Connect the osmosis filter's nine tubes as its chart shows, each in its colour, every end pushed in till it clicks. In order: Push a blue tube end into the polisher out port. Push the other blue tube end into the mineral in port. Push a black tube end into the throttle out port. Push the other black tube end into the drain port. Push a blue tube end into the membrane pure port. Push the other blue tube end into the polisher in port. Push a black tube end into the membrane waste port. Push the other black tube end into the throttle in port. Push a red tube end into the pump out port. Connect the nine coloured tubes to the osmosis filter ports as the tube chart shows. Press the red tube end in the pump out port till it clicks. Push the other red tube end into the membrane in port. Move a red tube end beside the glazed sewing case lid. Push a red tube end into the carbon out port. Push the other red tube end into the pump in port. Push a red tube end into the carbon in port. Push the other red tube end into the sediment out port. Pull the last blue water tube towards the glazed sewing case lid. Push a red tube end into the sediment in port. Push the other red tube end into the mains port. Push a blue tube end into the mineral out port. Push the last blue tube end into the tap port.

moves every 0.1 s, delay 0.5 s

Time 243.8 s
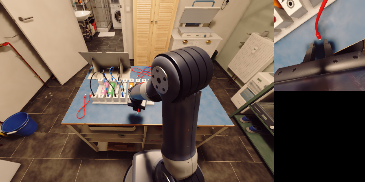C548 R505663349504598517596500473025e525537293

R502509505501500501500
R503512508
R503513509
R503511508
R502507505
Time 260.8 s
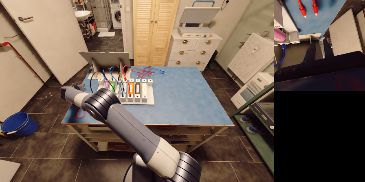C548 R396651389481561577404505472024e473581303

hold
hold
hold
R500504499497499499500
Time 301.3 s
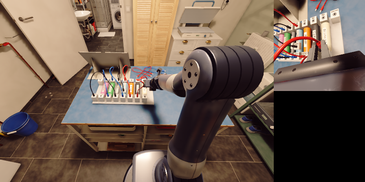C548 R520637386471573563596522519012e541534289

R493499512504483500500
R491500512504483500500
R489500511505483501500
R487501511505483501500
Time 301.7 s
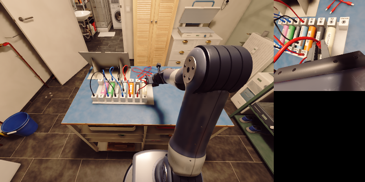C548 R518635392456572554587519545012e543537296

R486502512505483501500
R483504512505483502500
R481506512506483502500
R479507512506483502500
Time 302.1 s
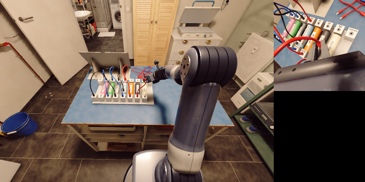C548 R515635397443569545572516567012e545541304

R478508512506483502500
R478511512507484502500
R479514511506485502500
R482516509505487502500
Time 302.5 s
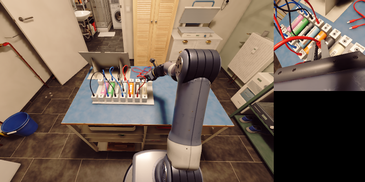C548 R508636403431565534552511585012e546548314

R486516506504490502500
R491511503502494502500
R495507502501497501500
R499503500
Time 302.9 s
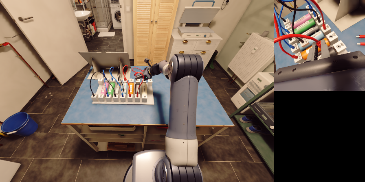C548 R499640408423560521529504596012e544558325

hold
hold
hold
hold
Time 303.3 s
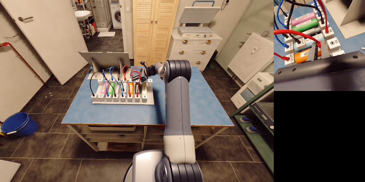C548 R492647411419557511513499599012e542568333

hold
R500499499499499500500
hold
R500499499500500500500
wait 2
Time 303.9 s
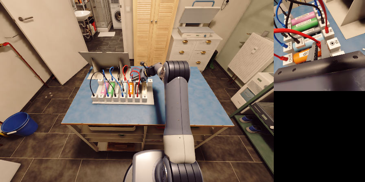C548 R492648412418557511513499599012e542569334

hold
hold
hold
R500500503
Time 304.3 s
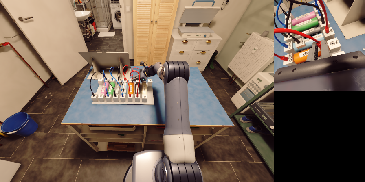C548 R492648412418557510512499599012e542569334

R498501509
R496502515
R496502517
R496503516501501500500
R497504514
R499504508
R500503503
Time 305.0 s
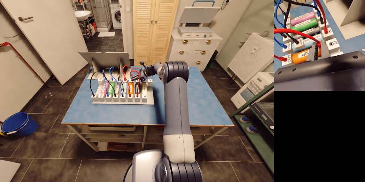C548 R491648414418557510512499599012e541571335

R500502500
hold
hold
hold
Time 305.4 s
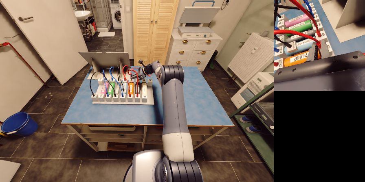C548 R489650421419557511512499599012e540578339

R501500499
R501502498
R501504498
R501504499500499500500
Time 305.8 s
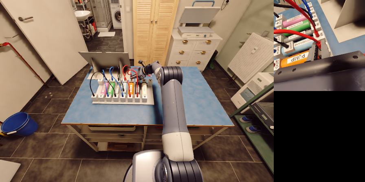C548 R489652422418557511513499599012e540579340

R501505499
R501507498
R501508498499500500500
R501508498
R501508498
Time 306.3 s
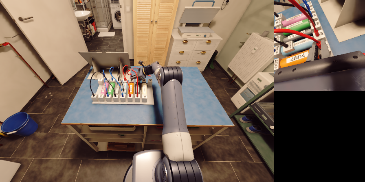C548 R489653422418557511513499599012e540579340

R501510498
R501512498
R501513498
R500514498
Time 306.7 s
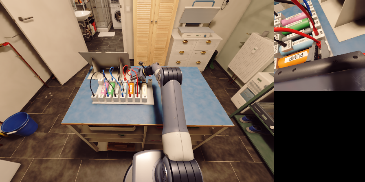C548 R489654422418556511512499599012e541581341

R500514498
R500516498
R500500499499500499500
R500500499499500498500
